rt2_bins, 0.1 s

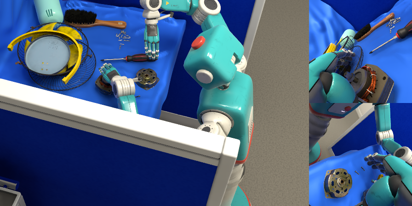R 334 -179 130, -3 -3 -100, -33 94 -1, 63, tips 10 -18 75, 14 79 76, 2 80 77, -9 80 74, -19 77 60. L 445 -67 54, 13 -36 -93, -72 61 -33, 63, tips 10 20 74, 14 -82 74, 3 -83 75, -8 -83 72, -19 -80 58. Camera 67 981 1457, 12 -57 -81, -96 -27 4

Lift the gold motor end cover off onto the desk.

0 128 128 128 128 128 128 0 128 128 128 128 128 128 128 128 128 128 128 128 128 128 128 127 130 137 125 134 129 0 128 128 128 128 128 128 128 128 128 128 128 128 128 128 128
